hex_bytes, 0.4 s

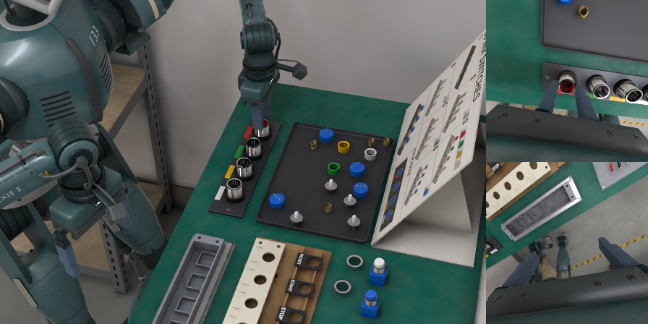R -270 954 839, 0 100 0, -57 0 -82, 110. L -10 1139 1349, 0 100 0, -38 0 -93, 32. Base. Camera 1195, -3 68 73, 100 4 0

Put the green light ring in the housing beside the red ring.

80080080080080080000099987B790800800800ABF800800800
